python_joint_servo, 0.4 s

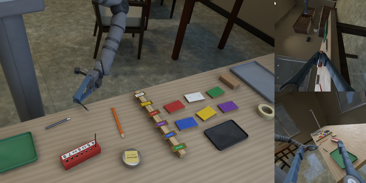R joints -26 44 27 114 -71 78 -83, 394 -311 995, 44 89 -7, 85 -44 -28, 124. L joints 29 54 -85 96 -126 -44 -78, 448 114 789, 54 -84 1, 0 -1 -100, 4. Camera 1124 -188 1501, -54 52 -66, 61 78 11
right.servo_j([-0.454, 0.765, 0.475, 1.996, -1.240, 1.358, -1.443])
right.gripper.move(0.124)
left.servo_j([0.505, 0.950, -1.484, 1.681, -2.195, -0.765, -1.368])
left.gripper.move(0.004)

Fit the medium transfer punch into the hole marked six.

left.servo_j([0.503, 0.951, -1.470, 1.700, -2.169, -0.739, -1.372])
left.gripper.move(0.000)
